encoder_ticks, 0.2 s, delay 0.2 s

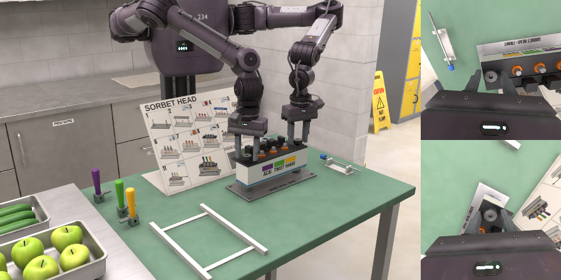R joints 105 -7 -128 80 -53 21 42, 476 52 125, 0 -1 -100, -69 -72 1, 44. L joints 97 58 -115 112 -70 -4 -36, 422 263 125, 0 -1 -100, 4 -100 1, 44. Torso joints 853. Base. Camera 1497 -428 604, -88 31 -36, 34 94 -2
3244,1969,594,2956,1440,2289,2530,44,3150,2708,739,3318,1247,2007,1641,44,853,0,0,2048

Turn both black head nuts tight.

3243,1972,595,2958,1441,2287,1947,43,3111,2716,789,3315,1223,1995,2219,44,853,0,0,2048
